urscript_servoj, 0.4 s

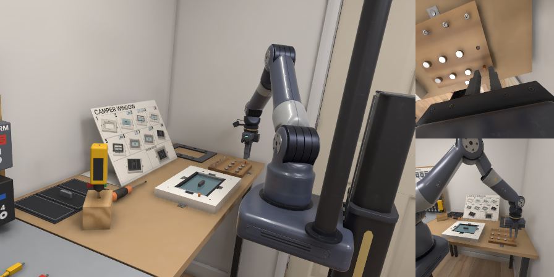R joints 60 53 75 0 52 -61, 318 -452 60, 0 -1 -100, 1 -100 1, 20. Torso joints 532. Base. Camera -28 899 481, 37 -90 -25, -91 -40 11
servoj([1.0511, 0.9180, 1.3080, -0.0066, 0.9120, -1.0619])
rq_move(208)
set_torso([0.532])
set_base([0.000, 0.000, 0.0000])

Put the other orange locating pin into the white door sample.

servoj([1.0511, 0.9575, 1.3031, -0.0007, 0.8854, -1.0743])
set_base([0.000, 0.000, 0.0004])
